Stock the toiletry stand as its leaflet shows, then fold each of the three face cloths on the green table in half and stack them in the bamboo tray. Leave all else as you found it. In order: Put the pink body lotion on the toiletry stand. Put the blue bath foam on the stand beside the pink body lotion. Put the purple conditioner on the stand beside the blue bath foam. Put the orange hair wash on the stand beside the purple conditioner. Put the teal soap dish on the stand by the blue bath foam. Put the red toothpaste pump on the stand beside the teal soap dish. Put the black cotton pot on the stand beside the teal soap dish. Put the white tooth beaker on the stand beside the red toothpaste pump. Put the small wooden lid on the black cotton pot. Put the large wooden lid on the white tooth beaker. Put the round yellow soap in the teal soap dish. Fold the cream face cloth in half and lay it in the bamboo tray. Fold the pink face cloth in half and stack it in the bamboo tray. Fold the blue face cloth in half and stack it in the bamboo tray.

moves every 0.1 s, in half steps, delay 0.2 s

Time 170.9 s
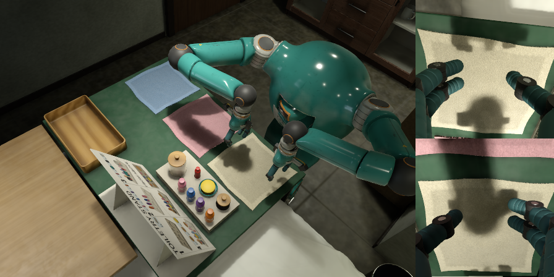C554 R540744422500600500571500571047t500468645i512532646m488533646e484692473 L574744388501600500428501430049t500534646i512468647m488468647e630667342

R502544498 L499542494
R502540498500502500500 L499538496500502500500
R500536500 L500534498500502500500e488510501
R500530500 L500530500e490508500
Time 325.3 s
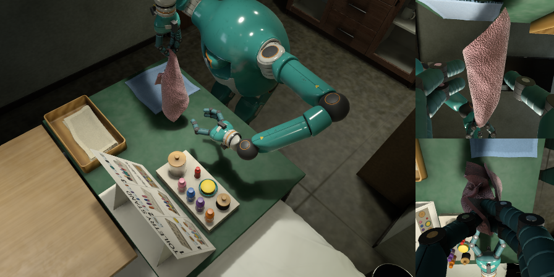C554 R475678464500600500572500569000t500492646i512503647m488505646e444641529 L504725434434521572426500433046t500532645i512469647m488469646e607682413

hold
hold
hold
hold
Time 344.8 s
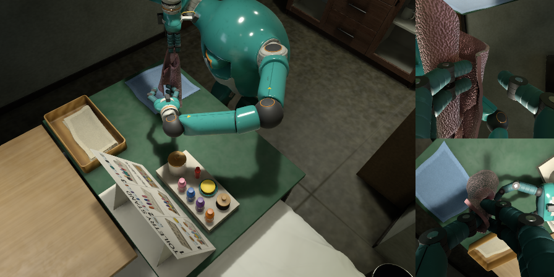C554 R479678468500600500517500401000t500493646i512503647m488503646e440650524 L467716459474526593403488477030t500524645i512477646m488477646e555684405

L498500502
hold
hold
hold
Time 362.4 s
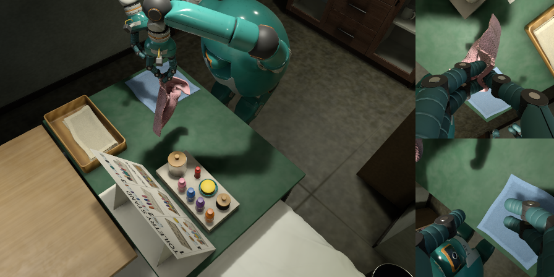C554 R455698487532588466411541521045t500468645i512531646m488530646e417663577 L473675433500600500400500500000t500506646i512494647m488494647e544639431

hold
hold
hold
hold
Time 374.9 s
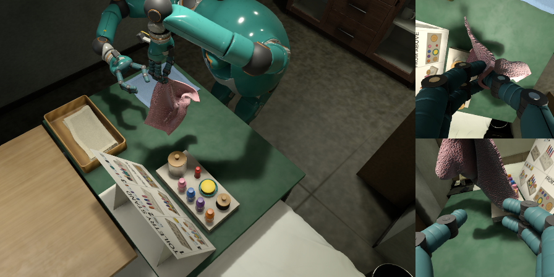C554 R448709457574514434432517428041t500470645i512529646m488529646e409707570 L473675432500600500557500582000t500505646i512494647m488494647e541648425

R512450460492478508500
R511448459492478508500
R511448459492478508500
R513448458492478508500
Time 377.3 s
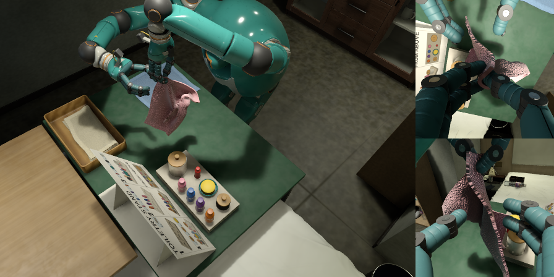C554 R462689436590517459459500409042t500470645i512529646m488529646e417697532 L473675432500600500557500582000t500505646i512494647m488494647e541648425

hold
hold
hold
hold
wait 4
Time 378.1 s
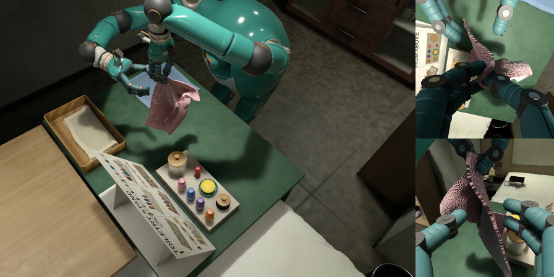C554 R462689436590517459459500409042t500470645i512529646m488529646e417697532 L473675432500600500557500582000t500505646i512494647m488494647e541648425

hold
hold
hold
hold
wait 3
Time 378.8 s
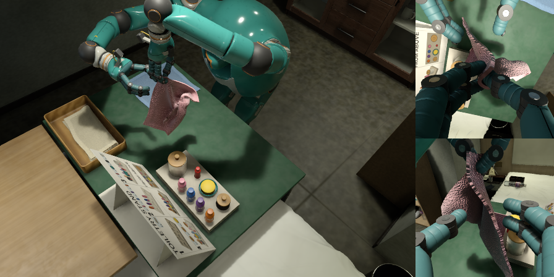C554 R462689436590517459459500409042t500470645i512529646m488529646e417697532 L473675432500600500557500582000t500505646i512494647m488494647e541648425

hold
hold
hold
hold
hold
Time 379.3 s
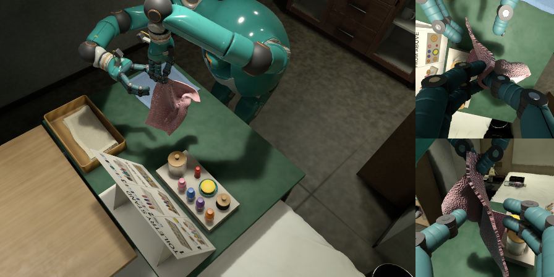C554 R462689436590517459459500409042t500470645i512529646m488529646e417697532 L473675432500600500557500582000t500505646i512494647m488494647e541648425

hold
hold
hold
hold
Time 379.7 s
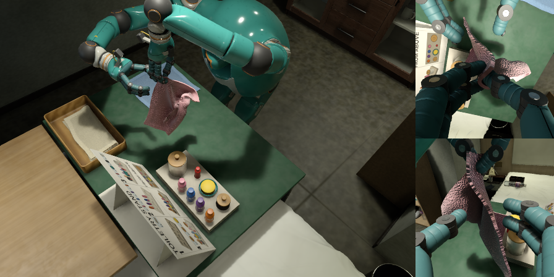C554 R462689436590517459459500409042t500470645i512529646m488529646e417697532 L473675432500600500557500582000t500505646i512494647m488494647e541648425

hold
hold
hold
hold
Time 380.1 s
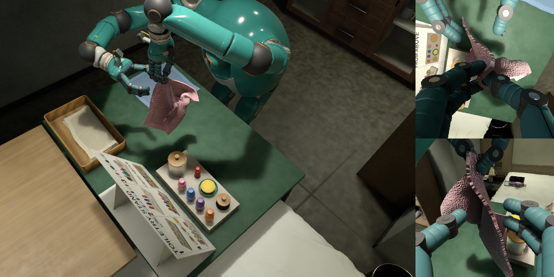C554 R462689436590517459459500409042t500470645i512529646m488529646e417697532 L473675432500600500557500582000t500505646i512494647m488494647e541648425

hold
R511502495
R524504490
R534508488
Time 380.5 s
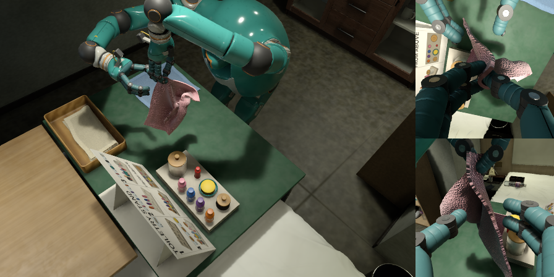C554 R463689435590517459459500409042t500470645i512529646m488529646e417697532 L473675432500600500557500582000t500505646i512494647m488494647e541648425

R534506486
R530506489
R523504491
R513504495
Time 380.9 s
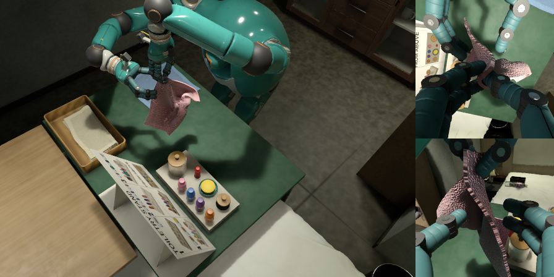C554 R470690433590517459459500409042t500470645i512529646m488529646e419698529 L473675432500600500557500582000t500505646i512494647m488494647e541648425

hold
R500500500
hold
hold
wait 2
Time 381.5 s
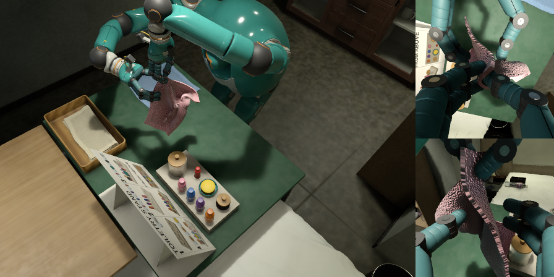C554 R472691432590517459459500409042t500470645i512529646m488529646e419699529 L473675432500600500557500582000t500505646i512494647m488494647e541648425

Rt500502500i500498500m500498500
Rt500505500i500495500m500495500
hold
Rt500505500i500495500m500495500
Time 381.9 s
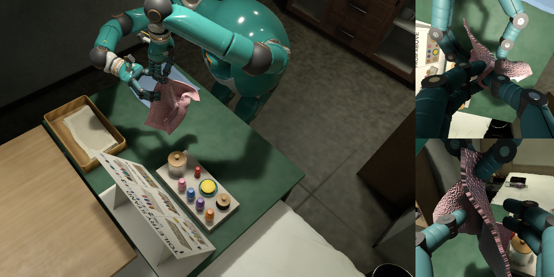C554 R472691432590517459459500409038t500472645i512527646m488527646e419699529 L473675432500600500557500582000t500505646i512494647m488494647e541648425

Rt500505500i500495500m500495500
Rt500505500i500495500m500495500
Rt500505500i500495500m500495500
Rt500505500i500495500m500495500
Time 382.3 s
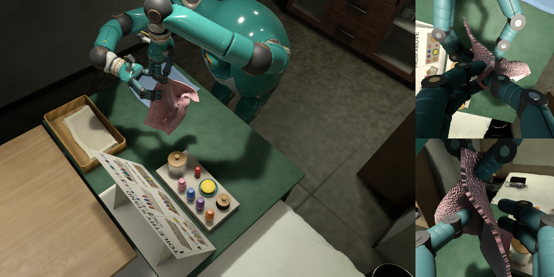C554 R472691432590517459459500409026t500478645i512521646m488521646e419699529 L473675432500600500557500582000t500505646i512494647m488494647e541648425

Rt500504500i500495500m500495500
Rt500504500i500495500m500495500
Rt500504500i500495500m500495500
Rt500504500i500495500m500495500
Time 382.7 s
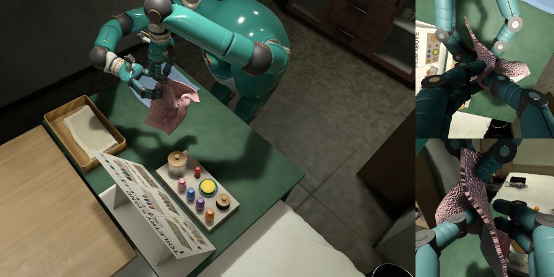C554 R472691432590517459459500409015t500484645i512516646m488516646e419699529 L473675432500600500557500582000t500505646i512494647m488494647e541648425

Rt500504500i500495500m500495500
Rt500504500i500495500m500495500
Rt500504500i500495500m500495500
Rt500504500i500495500m500495500
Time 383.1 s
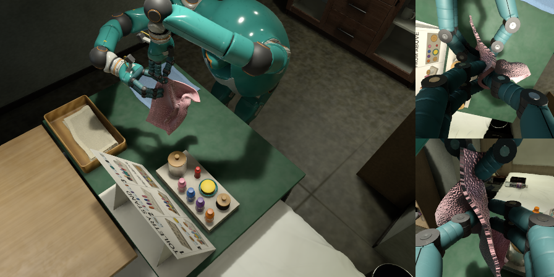C554 R472691432590517459459500409005t500488645i512510647m488510647e419699529 L473675432500600500557500582000t500505646i512494647m488494647e541648425

Rt500505500i500495500m500495500
Rt500505500i500494500m500494500
Rt500504499i500493499m500493499
Rt500505498i500495498m500496498
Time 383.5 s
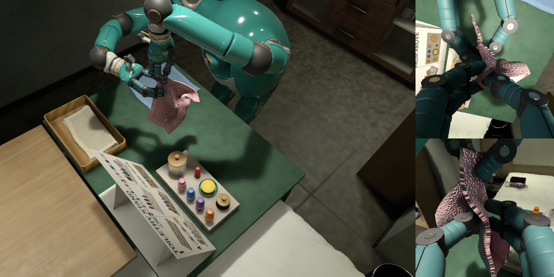C554 R472691432590517459459500409000t500490647i512508648m488507648e419699529 L473675432500600500557500582000t500505646i512494647m488494647e541648425

Rt500514494i500489495m500489495
Rt500522489i500483492m500483492
Rt500525486i500480490m500480490
hold
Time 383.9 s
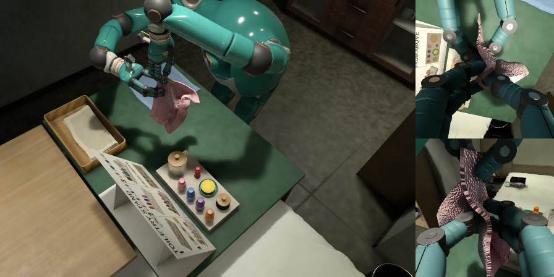C554 R472691432590517459459500409000t500491646i512506648m488506648e419699529 L473675432500600500557500582000t500505646i512494647m488494647e541648425

hold
Rt500523487
hold
hold
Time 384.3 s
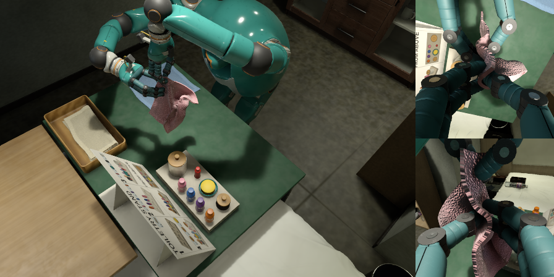C554 R472690432590517459459500409000t500492646i512505648m488506648e419699529 L473675432500600500557500582000t500505646i512494647m488494647e541648425

hold
hold
hold
hold
